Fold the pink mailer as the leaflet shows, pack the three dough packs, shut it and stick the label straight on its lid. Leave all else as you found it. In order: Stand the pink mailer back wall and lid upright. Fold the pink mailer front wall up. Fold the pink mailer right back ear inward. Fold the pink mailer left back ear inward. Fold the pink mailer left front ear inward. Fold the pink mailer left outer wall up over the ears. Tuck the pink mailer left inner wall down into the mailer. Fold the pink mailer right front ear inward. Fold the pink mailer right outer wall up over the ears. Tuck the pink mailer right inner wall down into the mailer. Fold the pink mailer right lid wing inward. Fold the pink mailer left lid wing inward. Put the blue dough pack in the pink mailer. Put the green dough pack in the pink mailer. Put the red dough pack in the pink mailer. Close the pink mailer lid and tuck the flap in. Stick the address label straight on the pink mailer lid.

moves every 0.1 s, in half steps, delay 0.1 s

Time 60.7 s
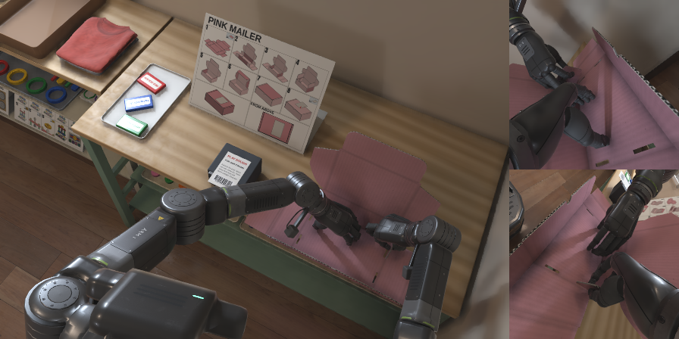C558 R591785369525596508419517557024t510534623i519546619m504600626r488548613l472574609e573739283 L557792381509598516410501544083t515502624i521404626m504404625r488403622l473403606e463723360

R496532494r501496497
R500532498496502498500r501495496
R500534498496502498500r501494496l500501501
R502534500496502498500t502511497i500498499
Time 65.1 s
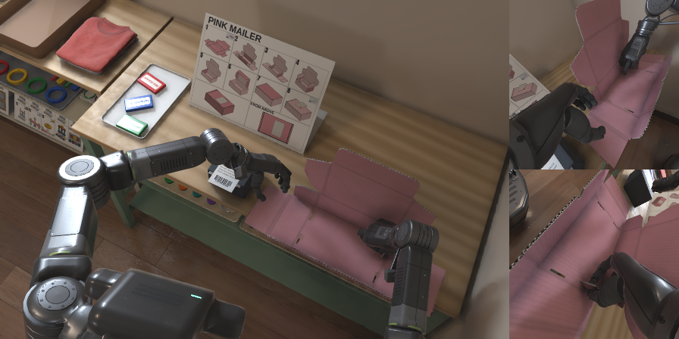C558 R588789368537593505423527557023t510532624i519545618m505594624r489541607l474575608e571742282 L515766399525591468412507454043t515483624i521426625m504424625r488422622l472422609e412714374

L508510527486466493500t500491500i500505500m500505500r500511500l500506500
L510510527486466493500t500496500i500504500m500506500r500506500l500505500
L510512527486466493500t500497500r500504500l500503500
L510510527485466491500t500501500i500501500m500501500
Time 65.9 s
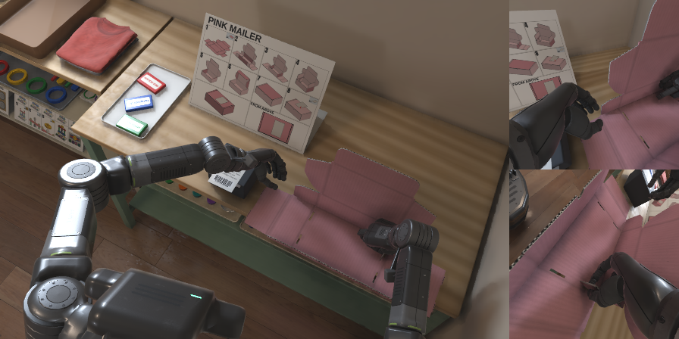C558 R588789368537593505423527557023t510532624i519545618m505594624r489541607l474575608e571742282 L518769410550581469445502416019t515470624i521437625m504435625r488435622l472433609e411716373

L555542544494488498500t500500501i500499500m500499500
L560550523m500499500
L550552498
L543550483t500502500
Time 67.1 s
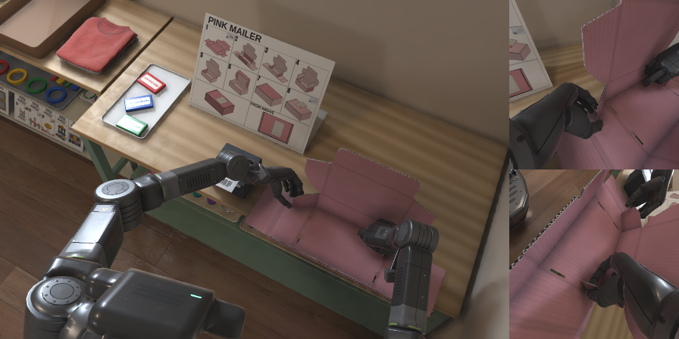C558 R588789368537593505423527557023t510532624i519545618m505594624r489541607l473575608e571742282 L529785403542579455426500432021t515471624i521433626m504436625r488435622l472433609e427728368

L510500479502536498500
L516500477509528491500i501503500e523506494
L520502475515520481500e501518488
L522506474520514475500e491530481
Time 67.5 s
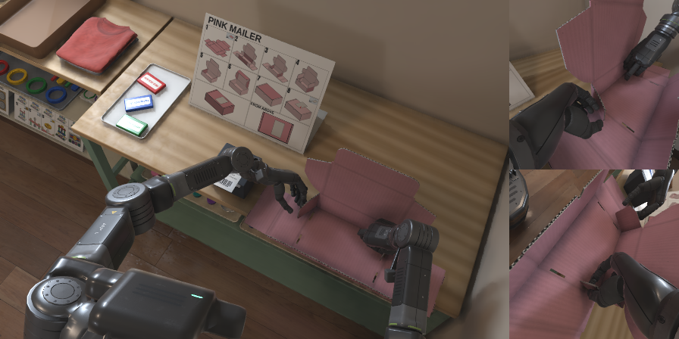C558 R588789368537593505423527557023t510532624i519545618m505594624r489541607l473575608e571742282 L531785398535579450413506450020t515471624i521436626m504436625r488435622l472433609e434730367

L524506474522512472500
L526504480522508472500
L527506484524502474500i500499499
L529506486524496476500i500498499
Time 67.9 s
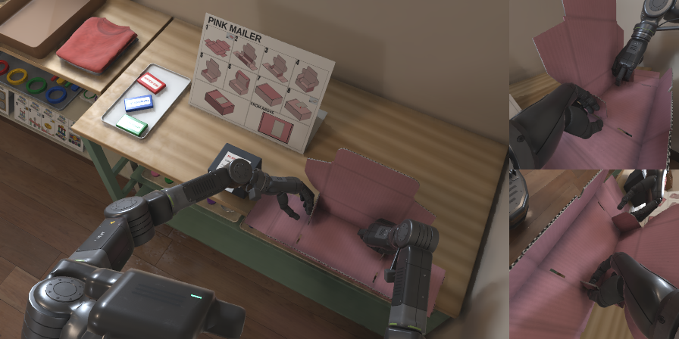C558 R588789368537593505423527557023t510532624i519545618m505594624r489541607l473575608e571742282 L536785394547579459414530460019t515471624i521438625m504436625r488435622l472433609e432737362

L527508488522492478500i500497500
L525506490520484479500
L525506492520478479500m500498501
L527504492517474481500
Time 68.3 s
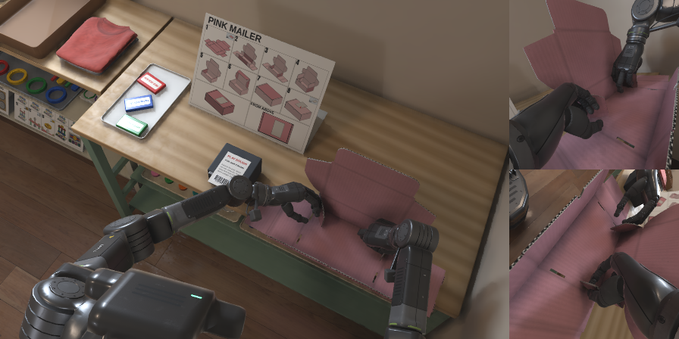C558 R588789368537593505423527557023t510532624i519545618m505594624r489541607l473575608e571742282 L541786392561575476423550459020t515471624i521435625m504437625r488435622l472433609e431745355

L523502494515474483500m500497501
L508482497509484489500
L492458497504494496500e460484521
L484442499e446458550
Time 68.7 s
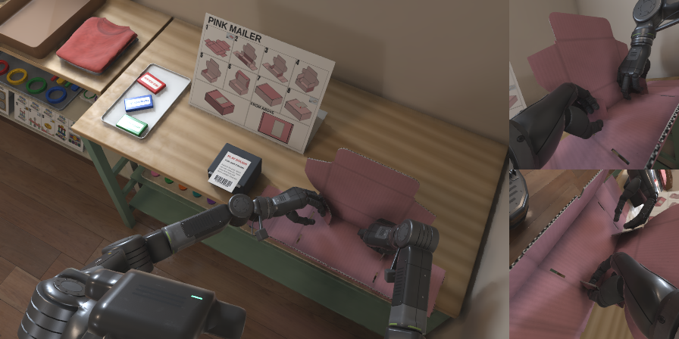C558 R588789368537593505423527557023t510532624i519545618m505594624r489541607l473575608e571742282 L544784391571570492435561455021t515471624i521435625m504436625r488435622l472433609e430753347

L481446493500502502500e446448556
L469466480501512508500e446444554
L460488469505522516500
L453500462506526521500m500501500
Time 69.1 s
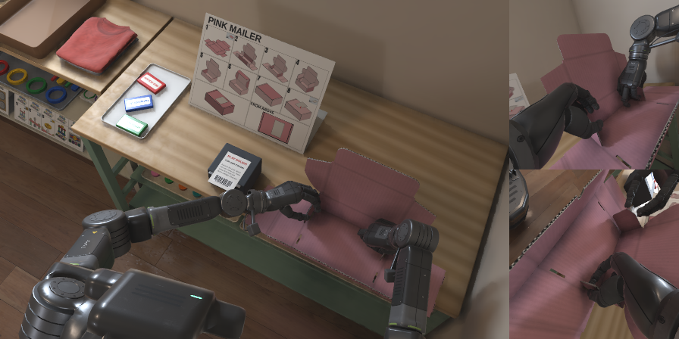C558 R588789368537593505423527557023t510532624i519545618m505594624r489541607l473575608e571742282 L538775388568573491431559459021t515471624i521435625m504434626r488435622l472433609e419743357

L453500460506528523500
L453500458506528523500
L453500458506528523500
L453502458506528523500
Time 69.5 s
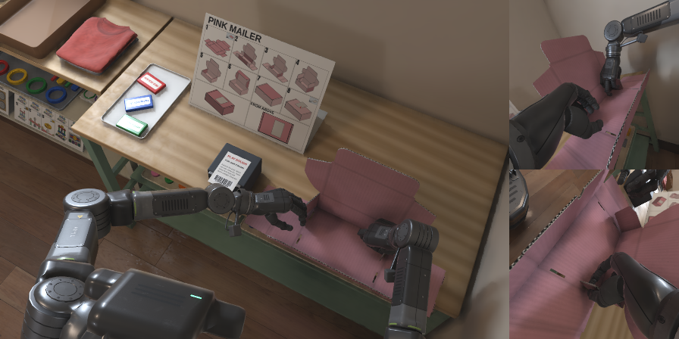C558 R588789368537593505423527557023t510532624i519545618m505594624r489541607l473575608e571742282 L527775379554583483416549476021t515471624i521435625m504435626r488435622l472433609e410732364

L455500461508528523500
L455500459508528523500e479460514
L455500459506528523500e481462515
L457500459506528523500e485468511
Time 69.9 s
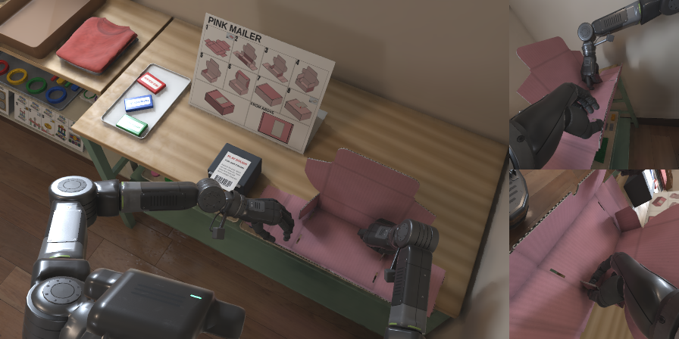C558 R588789368537593505423528557023t510532624i519545618m505594624r489541607l473575608e571742282 L516775370536591479407536496021t515471624i521435625m504435626r488435622l472433609e404724367

L455502459506528523500e487472509
L455500459506528523500
L459506461506526521500
L474524474505516512500
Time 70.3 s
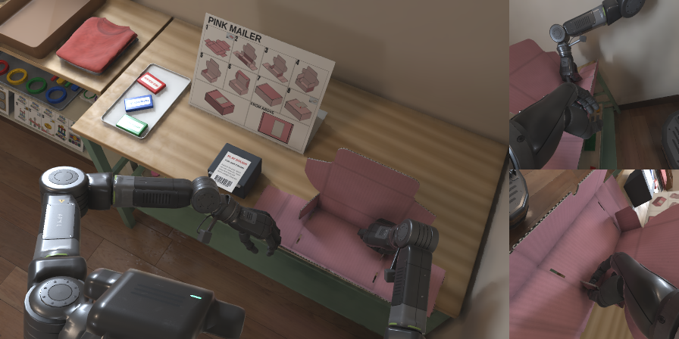C558 R588789368537593505423528557023t510532624i519545618m505594624r489541607l473575608e571742282 L506776361518596479404521516021t515471624i521435625m504435626r488435622l472433609e401718369

L493546489502506506500
L500560498
L506558504
L510530523
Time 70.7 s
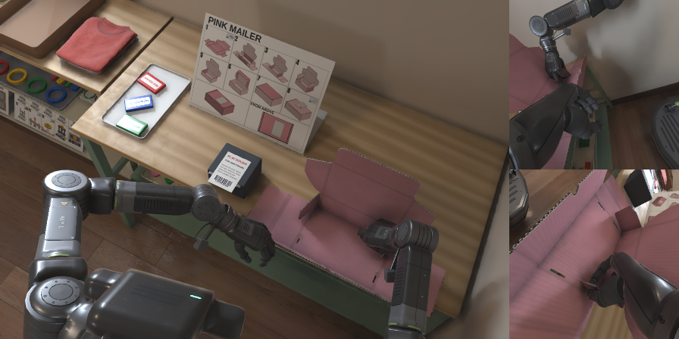C558 R588789368537593505423528557023t510532624i519545618m505594624r489541607l473575608e571742282 L503785359513597479404517521021t515471624i521435625m504435626r488435622l472433609e401720369

L519502542
L522486554e523494510
L524484554e527492512
L534482549l500499500
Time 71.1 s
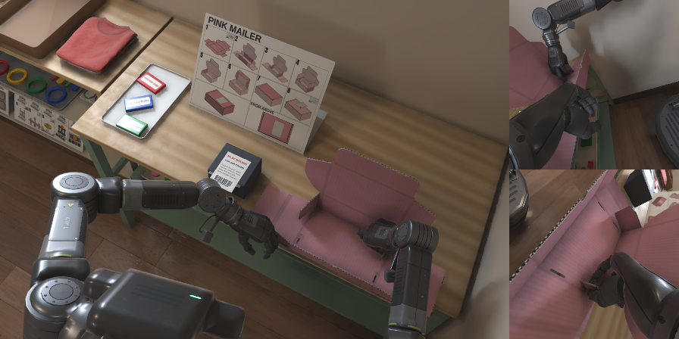C558 R588789368537593505423528557023t510532624i519545618m505594624r489541607l473575608e571742282 L506786367513597479404517521021t515471624i521435625m504435626r488435622l473433609e405722369

L545482537
L552482530
L554486526
L559488518r500499500
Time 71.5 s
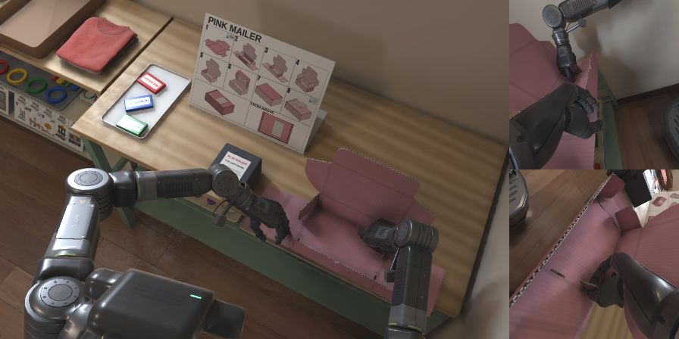C558 R588789368537593505423528557023t510532624i519545618m505594624r489541607l473575608e571742282 L514782374513597479404517521021t515471624i521435625m504435626r488436622l473432609e413722371

L561490513
L564492509
L562494507m500494501
L555498492m499491502e548496500
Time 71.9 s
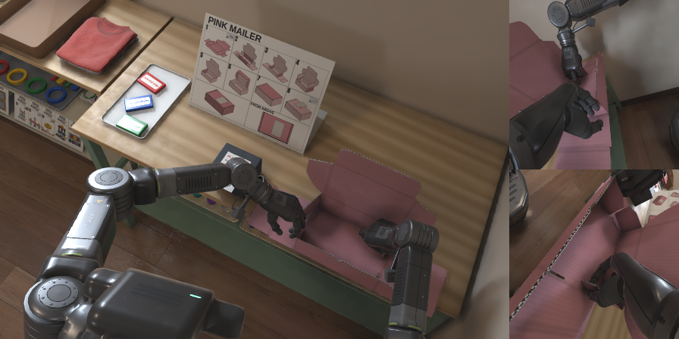C558 R588790368537593505423528557022t510532624i519545618m504592625r490540606l473575608e571742282 L525780377513597479404517521015t515471624i521440624m504441624r488435622l473432609e424722372

L544502479i500494502e534494501
L523482484i500495502m500500501
L506456496i500496501m500501500
L498440506m500502500
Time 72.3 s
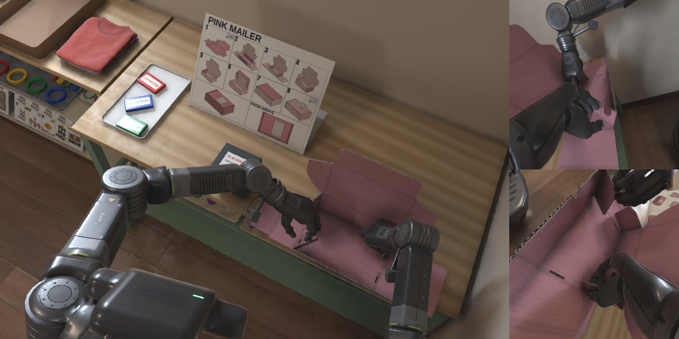C558 R588790368537593505423528557022t510531624i519545618m504592624r490540606l473575608e571742282 L532778375513597479404517521021t515471624i521435626m504434626r488435622l473432609e431721372

L498444506
L500464502i500501500
hold
Li500502500
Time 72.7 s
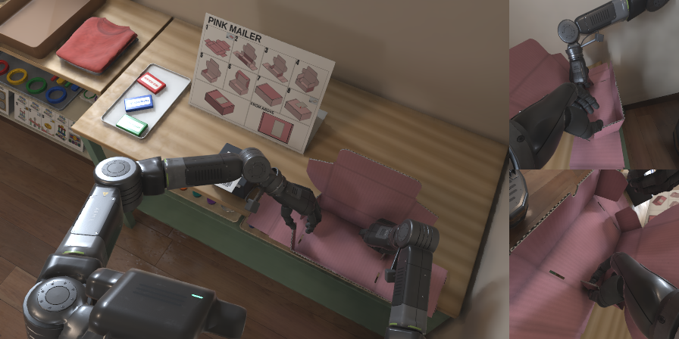C558 R588790368537593505423528557022t510531624i519545618m504592624r490540606l473575608e571742282 L531768375513597480404517521021t515471624i521433626m504435626r488435622l473432609e429716374

L502500502
hold
hold
L504502504
hold
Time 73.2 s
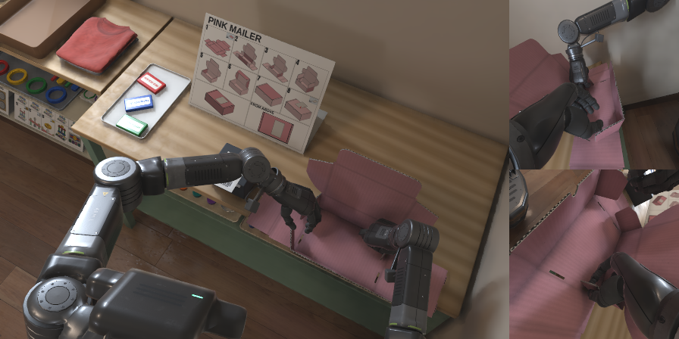C558 R588790368537593505423528557022t510531624i519545618m504592624r490540606l473575608e571742282 L531768375513597480404517521021t515471624i521435626m504435626r488435622l473432609e429716374

L504502502
hold
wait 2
Le500512496
Le499530488
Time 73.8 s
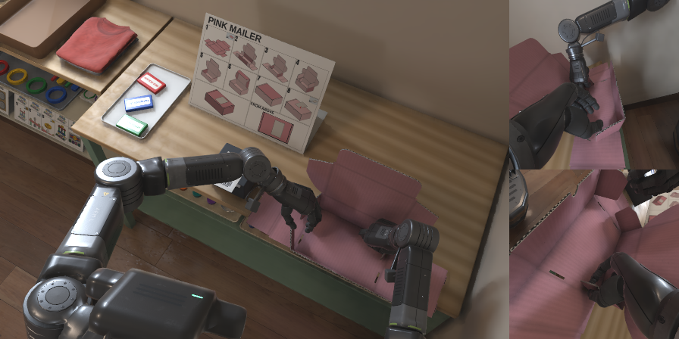C558 R588790368537593505423528557022t510531624i519545618m504592624r490540606l473575608e571742282 L532768376513597479404517521021t515471624i521435626m504435626r488435622l473432609e429716374

Le501544480
Le504546478
Le506546476
Le508546475
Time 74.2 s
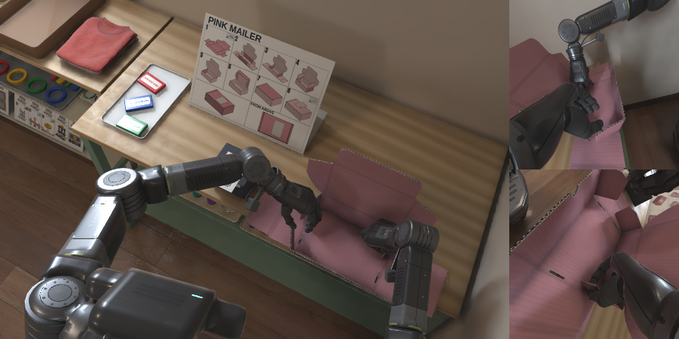C558 R588790368537593505423528557022t510531624i519545618m504592624r490540606l473575608e571742282 L532768376513597479404517521021t515471624i521435626m504435626r488435622l473432609e430723371

Le512544473
L488504497502494496500t500505500i500495500m500495500r500495500l500495500e484544475
L462512493507480490500t500511500i500490500m500489500r500490500l500490500
L443518488509470487500t500516500i500485500m500486500r500486500l500485500
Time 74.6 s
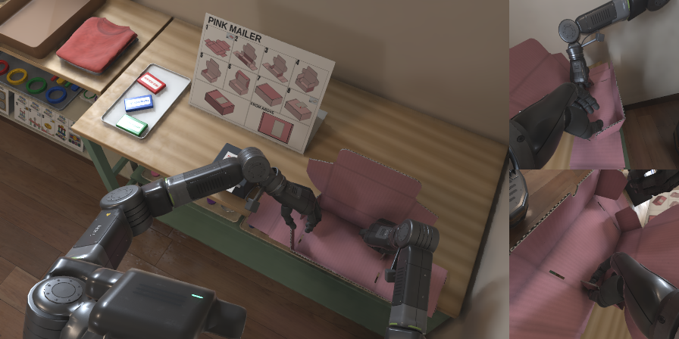C558 R588790368537593505423528557022t510531624i519545618m504592624r490540606l473575608e571742282 L531769375514597480404518520023t515472624i521434626m504434626r488434622l473431609e430732365

L435518483509466485500t500518500i500483500m500484500r500485500l500483500
L437518483511468485500m500487500r500487500l500489500
L439520483511468485500
L439520481511468483500l500499500
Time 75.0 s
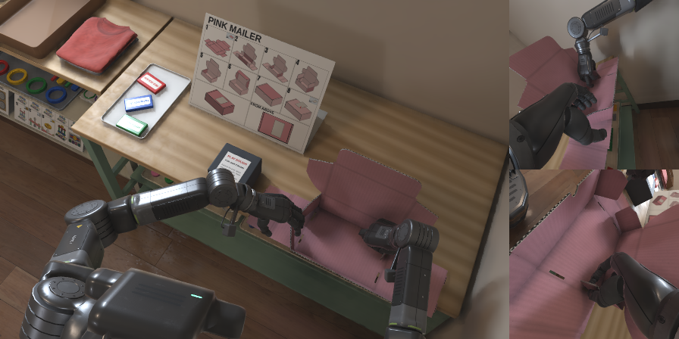C558 R588790368537593505423528557022t510531624i519545618m504592624r490540606l473575608e571742282 L519772373527596492404527499061t515491624i521415626m504416626r488416622l473411609e408739359

L439520481509468483500
L445526484511468485500
L459536485511468487500
L477552488513468489500
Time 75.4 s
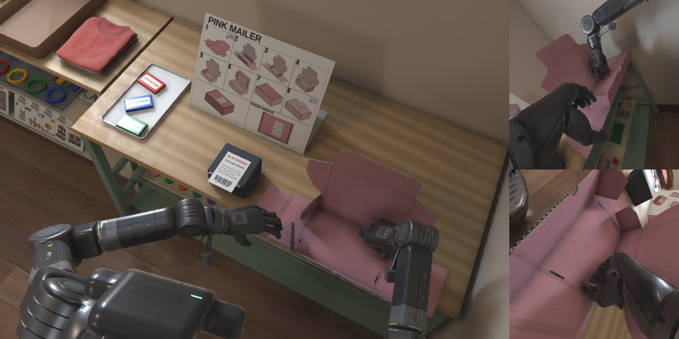C558 R588790368537593505423528557022t510531624i519545618m504592624r490540606l473575608e571742282 L506776370539592507410540480066t515494624i521413626m504413626r488412622l473410609e390744346

L495568492515466489500
L506582494517466491500
L510588495517466491500
L512586495517466493500
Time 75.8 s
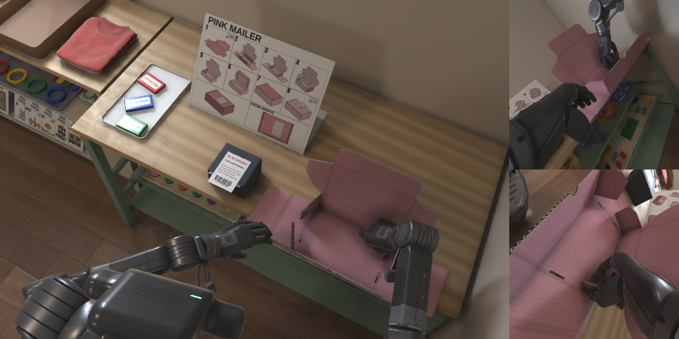C558 R588790368537593505423528557022t510531624i519545618m504592624r490540606l473575608e571742282 L503788368543587525421550465066t515494624i521413626m504413626r488412622l473410609e391758321

L511588493517464493500
L513588493519464493500
L513588493519466491500
L518570503512474495500
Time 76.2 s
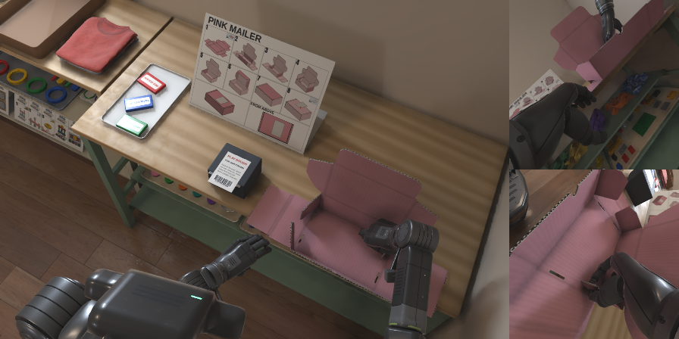C558 R588790368537593505423528557022t510532624i519545618m504592624r490540606l473575608e571742282 L504805368540580546434559454066t515494624i521413626m504413626r488412622l473410609e409768289

L524538522506486498500
L529510542
L530502550
L523486542496498500500
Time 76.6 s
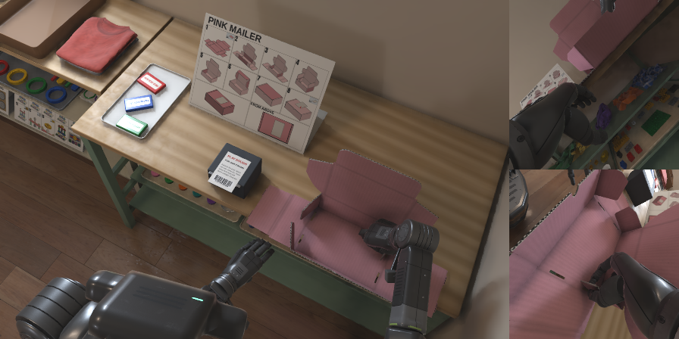C558 R588790368537593505423528557022t510531624i519545618m504592624r490540606l473575608e571742282 L508814371536575555442564450066t515494624i521413626m504413626r488412622l473410609e426768280

L508458525492498497500
L499434514486498493500
L499426512483498489500
Rm500511500l502495501 L507426511483500487500m500498499
